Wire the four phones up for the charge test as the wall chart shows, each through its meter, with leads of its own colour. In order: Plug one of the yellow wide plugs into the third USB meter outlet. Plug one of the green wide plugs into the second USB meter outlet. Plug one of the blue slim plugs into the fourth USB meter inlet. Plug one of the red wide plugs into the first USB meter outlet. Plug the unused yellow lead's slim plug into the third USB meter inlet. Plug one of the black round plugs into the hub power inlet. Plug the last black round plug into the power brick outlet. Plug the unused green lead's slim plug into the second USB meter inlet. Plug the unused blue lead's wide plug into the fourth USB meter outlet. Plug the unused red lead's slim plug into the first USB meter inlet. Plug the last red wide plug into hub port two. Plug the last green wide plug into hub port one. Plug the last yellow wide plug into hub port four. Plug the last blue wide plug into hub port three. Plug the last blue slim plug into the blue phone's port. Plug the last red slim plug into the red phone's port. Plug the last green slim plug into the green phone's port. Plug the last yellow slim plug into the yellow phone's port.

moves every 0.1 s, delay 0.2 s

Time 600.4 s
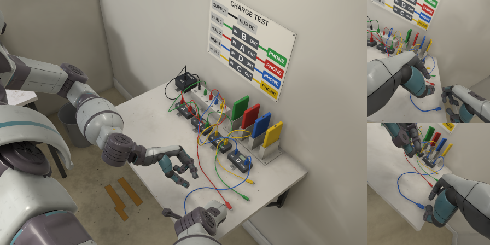C546 R524757377500600500562500579007t524539634i526578635m509554593e503646256 L507731410565555447440495420011t522465653i523420655m509446593e389712508

hold
hold
hold
hold
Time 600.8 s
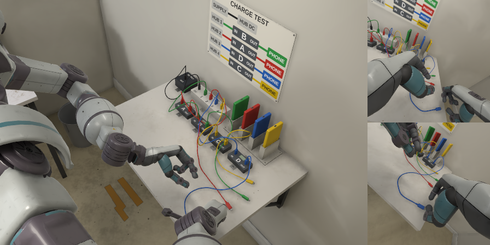C546 R524757377500600500562500579007t524539634i526578635m509554593e503646256 L507731410565555447440495420011t522465653i523420655m509446593e389712508

R500499500
hold
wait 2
R500511500500501500500 L498504495
R501522500 L495508490
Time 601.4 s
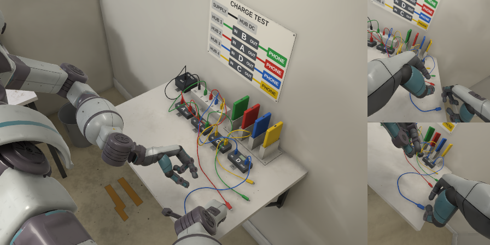C546 R524757377500600500562500579007t524539634i526578635m509554593e503646256 L507731410565555447440495420011t522465653i523420655m509446593e389712508

R500527499500501500500 L492513483500501500500
R501522499500501499500 L491514481501501500500e500510489
R500517500 L491513482501501500500e501509490
R500512500 L494509486500501500500
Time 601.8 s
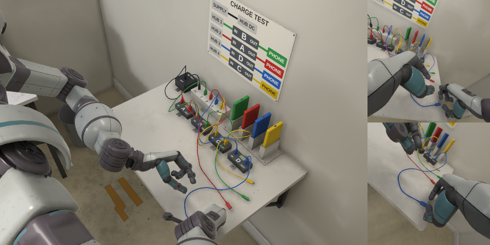C546 R524765377500600500563500578007t524539634i526578635m509554593e504650257 L505735405565555447439495421011t522465653i523420655m509446593e388715506

R500506500 L496507492
hold
R500500500
hold
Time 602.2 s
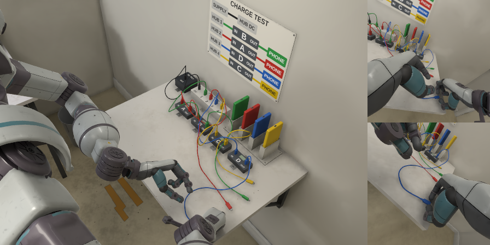C546 R524769377501600500563499578007t524539634i526578635m509554593e504653259 L502739400564555446438496421011t522465653i523420655m509446593e388718502

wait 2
Rt500504500i501496500
Rt500506500i501495500
Ri501495500
Rt500503500i500495500
Rt500502500i500495500
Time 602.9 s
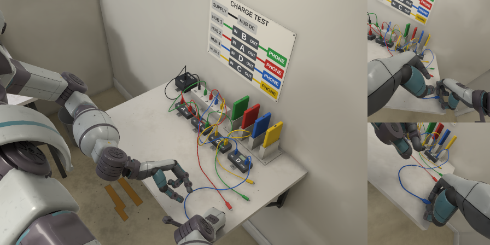C546 R524769377501600500563500578001t524543634i527574635m509554593e504653259 L502739400564555446438495421011t522465653i523420655m509446593e388718502

Rt500499499i500499499
Rt500502498i500497498m500500498
Rm500500496
R500498500t500504499
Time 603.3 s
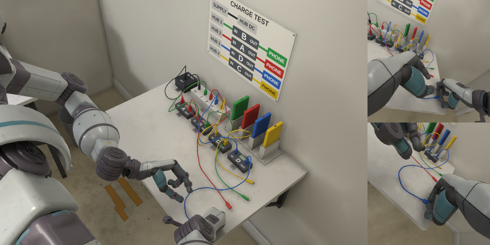C546 R524769377501600500563500578000t524544634i527572636m509554593e504653259 L502739400564555446438495421011t522465653i523420655m509446593e388718502

R500493500t501504498i501496498m500500496
R500489502502500503500t501505498i501495498m500500496
R500488504506500508500m500500496
R500488505509500512500t501506497i501494497m500500496 L505507496
